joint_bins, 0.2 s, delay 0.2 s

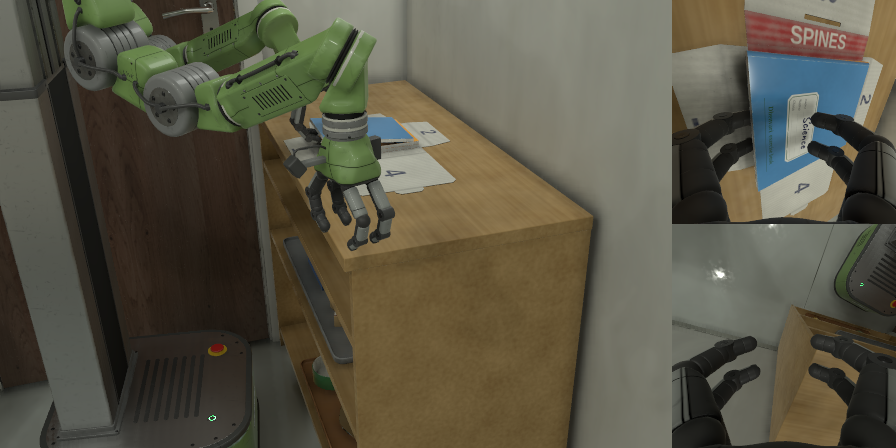R joints 40 0 60 55 116 152 -41, 428 -493 75, 0 0 -100, -45 89 0, 55, tips 18 -35 135, 18 35 135, -18 36 136, -18 -36 136. L joints -26 -36 61 88 130 112 -5, 458 78 42, 42 6 -91, 90 14 42, 56, tips 18 35 135, 18 -37 136, -18 -40 139, -18 35 135. Torso joints 652. Base. Camera 340 -1414 545, 7 90 -44, 99 -10 -5

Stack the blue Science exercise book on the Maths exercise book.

128 128 128 128 128 128 128 110 128 128 128 128 128 128 128 128 128 128 128 128 125 124 128 132 126 129 130 136 128 129 129 128 127 129 128 129 127 128 128 128 128 128 128 128
